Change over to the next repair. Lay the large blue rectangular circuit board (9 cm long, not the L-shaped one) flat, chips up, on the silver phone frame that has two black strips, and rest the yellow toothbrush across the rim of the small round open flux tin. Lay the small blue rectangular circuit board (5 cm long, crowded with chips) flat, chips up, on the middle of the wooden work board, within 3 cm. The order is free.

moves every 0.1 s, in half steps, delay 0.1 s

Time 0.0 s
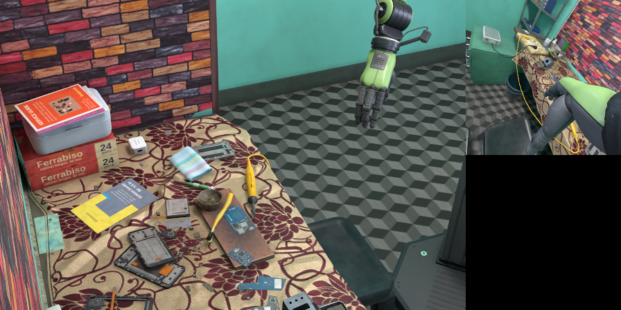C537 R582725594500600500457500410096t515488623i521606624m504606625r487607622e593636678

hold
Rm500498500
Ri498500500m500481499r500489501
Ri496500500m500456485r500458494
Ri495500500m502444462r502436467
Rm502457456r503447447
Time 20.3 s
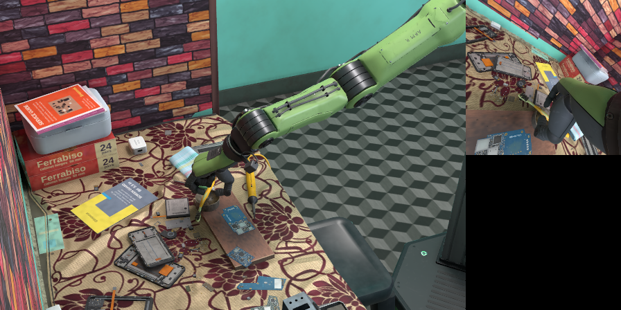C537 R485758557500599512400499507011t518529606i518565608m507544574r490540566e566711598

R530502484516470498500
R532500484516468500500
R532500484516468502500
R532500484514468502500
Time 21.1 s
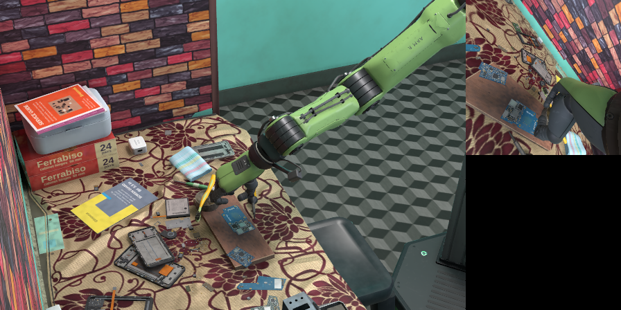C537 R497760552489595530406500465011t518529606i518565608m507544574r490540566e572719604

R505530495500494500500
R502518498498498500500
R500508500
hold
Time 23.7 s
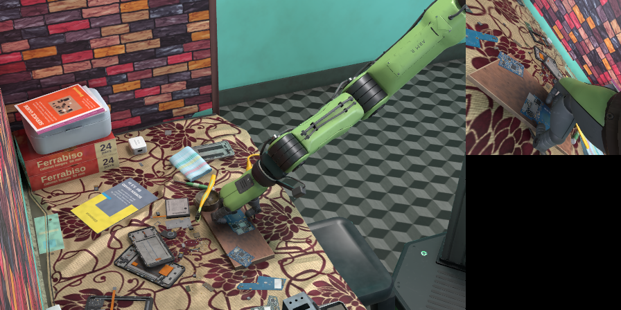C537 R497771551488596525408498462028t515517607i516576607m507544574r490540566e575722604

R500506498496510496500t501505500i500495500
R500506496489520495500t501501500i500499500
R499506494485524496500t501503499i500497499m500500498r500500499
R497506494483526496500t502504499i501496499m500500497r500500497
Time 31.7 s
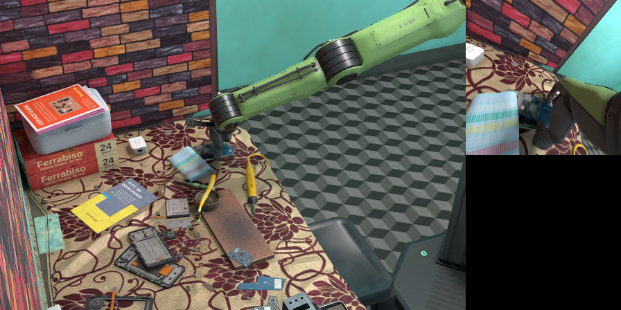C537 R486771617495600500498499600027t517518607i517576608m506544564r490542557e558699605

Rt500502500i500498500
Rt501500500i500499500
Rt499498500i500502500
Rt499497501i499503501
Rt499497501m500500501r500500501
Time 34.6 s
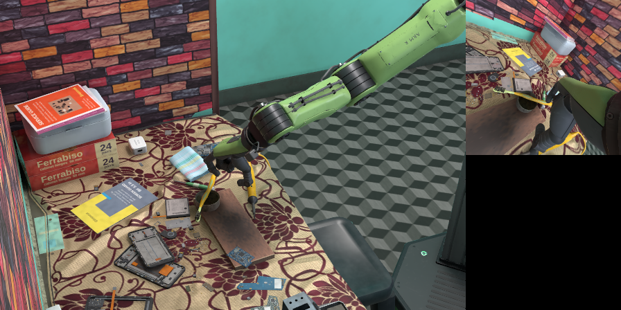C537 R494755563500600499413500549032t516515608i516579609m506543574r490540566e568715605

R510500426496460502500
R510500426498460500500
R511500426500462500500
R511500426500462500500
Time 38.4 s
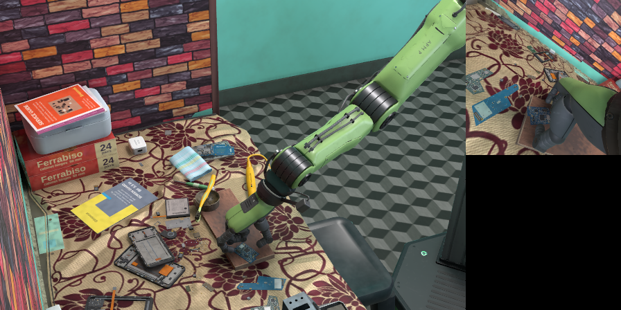C537 R503770524500600500403500475031t515515609i516579610m506543574r490540566e577718585

R500514500t500500498i500500498
R500506500
Ri500501499
Rt501500499
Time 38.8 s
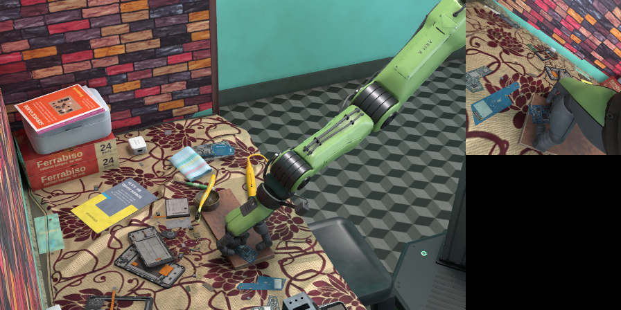C537 R503772524501600499403500475031t515515607i516578607m506543574r490540566e577717585

R502504502500500500500t501503499i501496500
Rt501504499
Rt501505499
Rt500505500i500495500
Rt500504500i500495500
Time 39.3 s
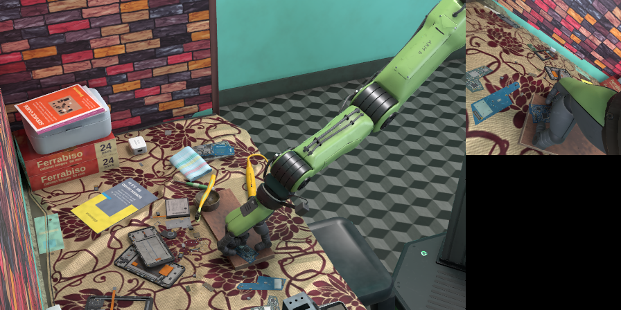C537 R503772524500600499403500475025t516519606i517575607m506543574r490540566e577718585

R500502500
Ri500501500
hold
Rt501501500
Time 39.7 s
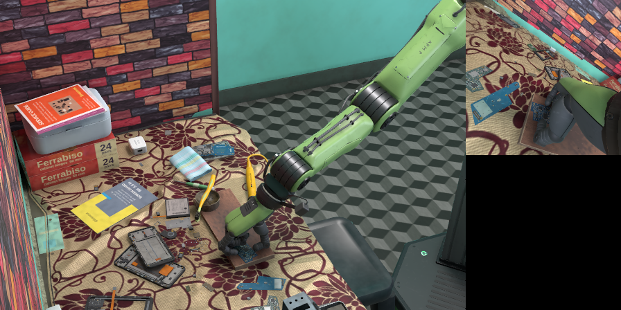C537 R503772524501600499403500475020t516523606i517571607m506543574r490540566e577717585

Rt501503500
Rt501504501
hold
hold
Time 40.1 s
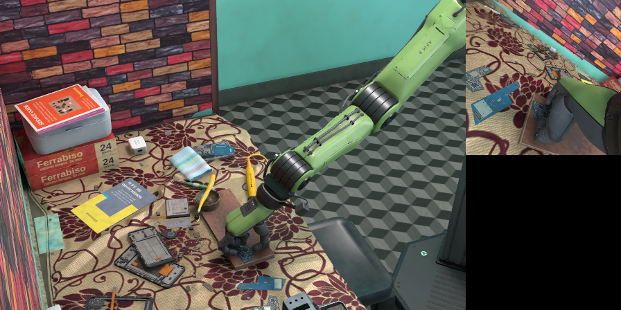C537 R503772524501600499403500475018t517525606i517573607m506543574r490540566e577717585

Rt500498500
Rt500500499i500497499m500500499r500500499
Rt500501499i500496499m500500497r500500497
hold
Ri500497500m500500497r500500497
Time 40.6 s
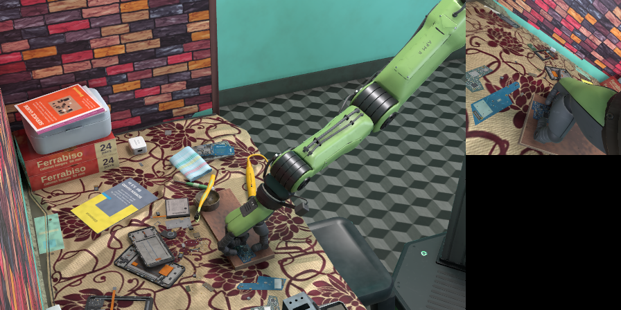C537 R503772524501600499403500475016t517527605i517571607m506543572r490540564e577717585

Rt500501500m500500497r500500497
Ri500498500m500500497
Rt500502501i500498500m500500497r500500497
R500500500i500498500
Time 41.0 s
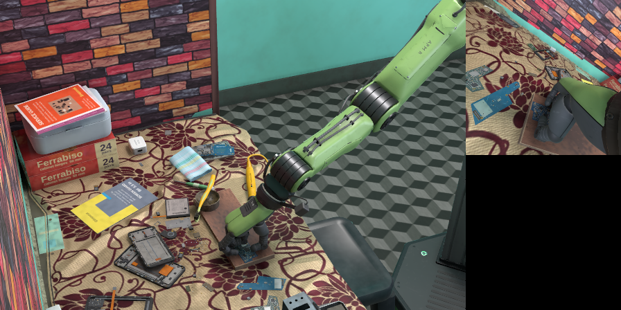C537 R503772524501600499403500475014t517528605i517569607m506544569r490540561e577717585

R500492500t500498501i500501500m500500501r500501500
R500486500t500492502i500504500m500500504r500500504
R498486502t499490501i499507501m500500506r500499506
R498494504500500500500t499492501i499506501m500500506r500499506
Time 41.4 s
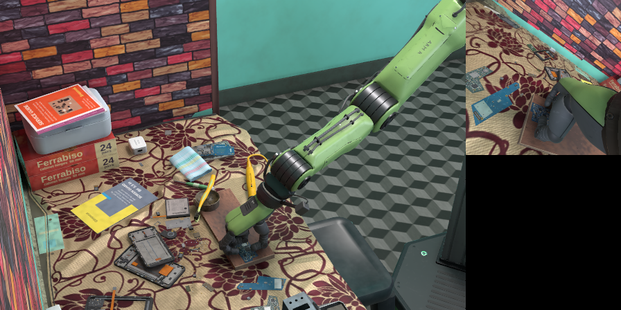C537 R503770524501600499403500475017t517525606i517571607m506543570r490541561e577718585

R500506502
R500516500t500498500
R500514500
hold
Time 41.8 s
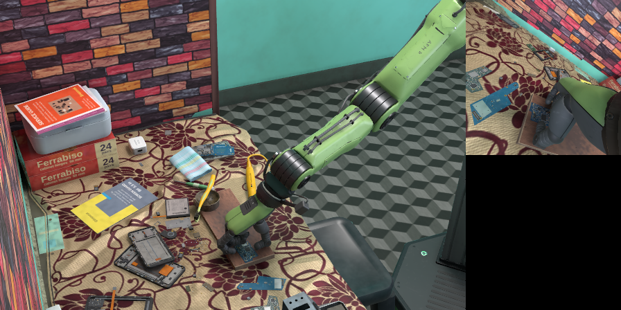C537 R503772524501600499403500475026t516519607i516575607m506543575r490540566e577717585

hold
Rt501505500i501495501
hold
hold
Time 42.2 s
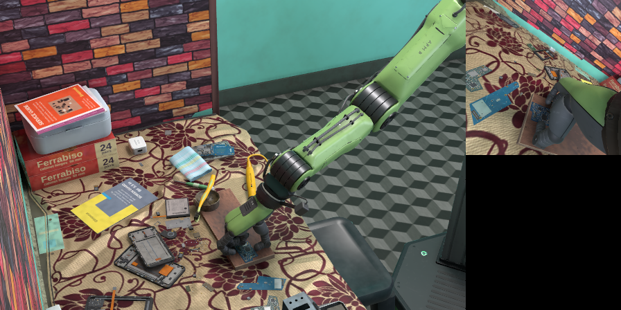C537 R503772524500600499403500475023t517520607i517573608m506543575r490540566e577718585

Ri500495500
Ri500495500
Rt500502500i500495500
Rt499500499i500499499m500500499
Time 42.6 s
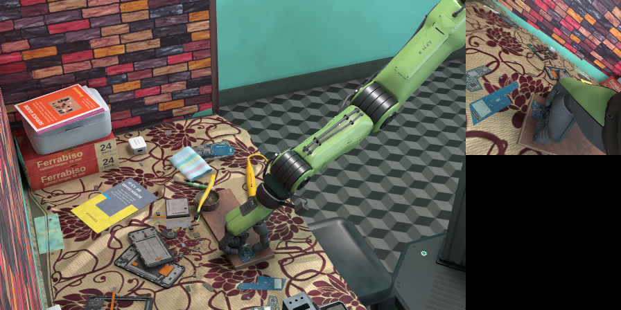C537 R503772524500600499403500475019t517522607i517568608m506543575r490540566e577718585

Rt499503498i500497498m500500497r500500497
hold
Rt500505499i501496499m500500497r500500497
Rt500504499i501495499m500500497r500500497
Rm500500497r500500497
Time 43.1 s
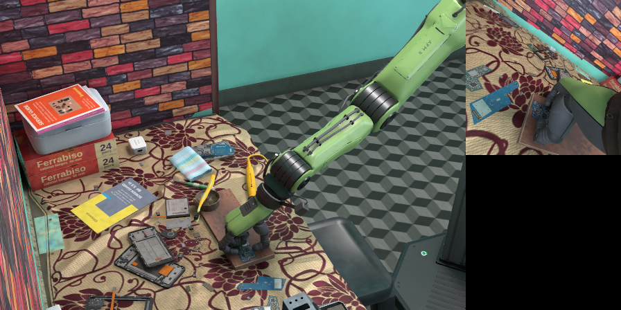C537 R503772524500600499403500475018t517523607i517569607m506543572r490540563e577718585

Rm500500497
R500494500500502500500m500500497r500501497
R500480502
R496468517502506502500m500500497
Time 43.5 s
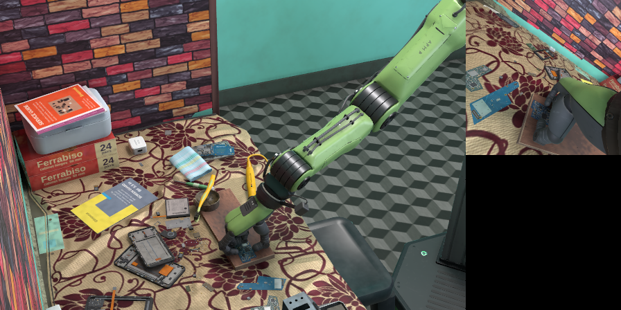C537 R503771524501600499403501476018t517523607i517569608m506544567r490540559e577718586

R489464540502516502500m500501498r500501499
R481472563502526500500
R479486577502530500500
R479504577502530500500
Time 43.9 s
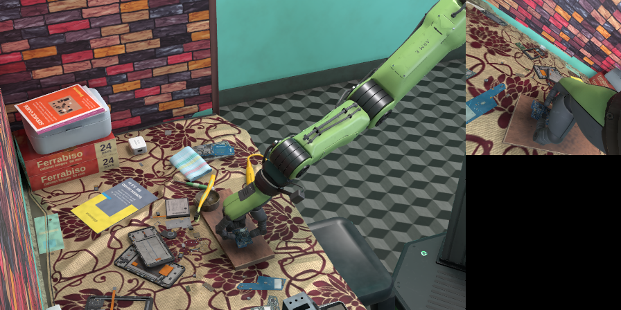C537 R500765534500600500401500489019t517523607i517569608m506544565r490542558e574718593

R480520569500528500500
R486530550498520500500
R495532527498510500500
R499524508
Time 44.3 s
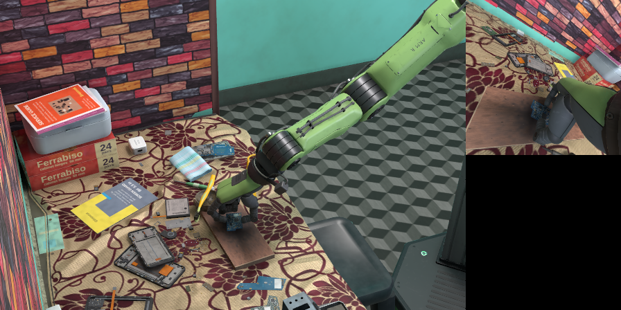C537 R496770546500600500400500506019t517523607i517569608m506544565r490542558e573719599

R500512500498500500500
hold
hold
hold
